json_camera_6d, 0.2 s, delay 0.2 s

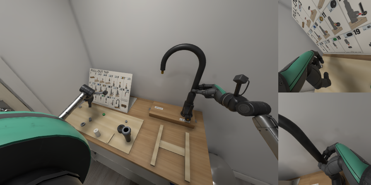R 309 -11 508, -66 -1 75, 66 -48 58, 19, tips 23 31 123, 23 66 125, 5 64 125, -10 43 56, -22 42 51. L -378 88 716, -29 81 51, 37 58 -72, 19, tips 17 -23 106, 17 -71 108, 6 -43 74, -10 -40 66, -21 -39 59. Base. Head 32 31. Camera 1340, -5 -81 -59
{"right": {"position": [0.309, -0.011, 0.508], "rotation": [-0.358, -0.876, -0.323, 0.659, -0.482, 0.577], "gripper": 0.019, "thumb": [0.023, 0.031, 0.123], "index": [0.023, 0.066, 0.125], "middle": [0.005, 0.064, 0.125], "ring": [-0.010, 0.043, 0.056], "little": [-0.022, 0.042, 0.051]}, "left": {"position": [-0.378, 0.088, 0.716], "rotation": [0.883, 0.019, 0.469, 0.371, 0.582, -0.723], "gripper": 0.019, "thumb": [0.017, -0.023, 0.106], "index": [0.017, -0.071, 0.108], "middle": [0.006, -0.043, 0.074], "ring": [-0.010, -0.040, 0.066], "little": [-0.021, -0.039, 0.059]}, "base": [0.000, 0.000, 0.000], "head": [0.566, 0.547]}

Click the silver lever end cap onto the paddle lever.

{"right": {"position": [0.309, -0.012, 0.510], "rotation": [-0.351, -0.881, -0.317, 0.662, -0.473, 0.582], "gripper": 0.004, "thumb": [0.028, 0.066, 0.105], "index": [0.020, 0.047, 0.119], "middle": [0.006, 0.047, 0.117], "ring": [-0.010, 0.043, 0.056], "little": [-0.021, 0.042, 0.051]}, "left": {"position": [-0.474, 0.093, 0.753], "rotation": [0.713, -0.372, 0.594, 0.700, 0.418, -0.579], "gripper": 0.019, "thumb": [0.017, -0.023, 0.106], "index": [0.016, -0.071, 0.108], "middle": [0.006, -0.043, 0.074], "ring": [-0.010, -0.040, 0.067], "little": [-0.021, -0.039, 0.059]}, "base": [0.000, 0.000, 0.000], "head": [0.566, 0.547]}
